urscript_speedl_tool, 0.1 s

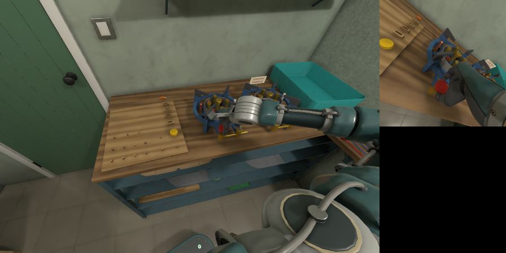R 144 478 417, 0 100 0, -11 0 99, 21, tips 14 22 124, 14 71 125, 6 45 63, -10 43 56, -22 42 51. Base. Head -28 48. Camera 582, 0 75 67, 100 0 0

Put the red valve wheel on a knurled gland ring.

speedl(in_tool([0.002, -0.001, -0.030, 0.00, 0.00, 0.00]), a=5)
rq_move(196)
set_thumb([0.001, -0.026, 0.002])
set_index([-0.002, 0.019, 0.003])
set_middle([0.000, 0.000, 0.000])
set_ring([0.000, 0.000, 0.000])
set_little([0.000, 0.000, 0.000])
set_base([0.000, 0.000, 0.00])
set_head([0.00, 0.00])
